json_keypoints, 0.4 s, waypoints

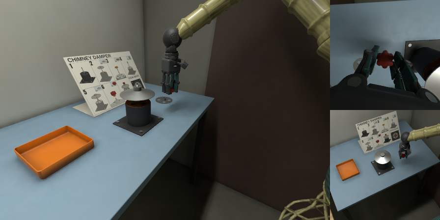R 671 -435 127, 0 0 -100, 65 76 0, 40. Camera 570 289 375, 15 -88 -45, -98 -18 3
{"arm": {"points": [671.0, -435.5, 247.1, 651.2, -458.0, 127.1, 689.9, -412.2, 127.1]}}

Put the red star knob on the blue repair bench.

{"arm": {"points": [661.5, -445.2, 175.6, 641.1, -458.3, 55.7, 680.8, -432.8, 55.5]}}
